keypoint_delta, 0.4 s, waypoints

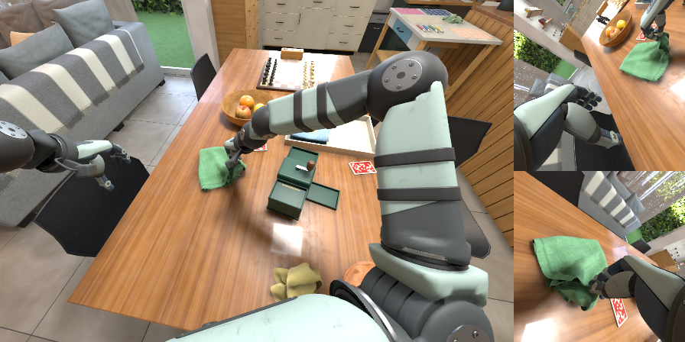R -77 481 418, 0 100 0, -64 0 77, 0, tips 12 36 105, 18 41 105, 6 44 105, -11 38 102. L -328 345 265, 0 100 -1, 0 -1 -100, 66, tips 12 0 104, 17 -78 105, 3 -79 105, -11 -79 102. Base. Head -15 52. Camera 1311, 0 79 61, 100 0 0

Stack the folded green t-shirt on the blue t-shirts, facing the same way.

R497527486504500503497500496t506538476i498479488m498488494r500500500 Lt500500500i500499500m500499500r500500500 E501500
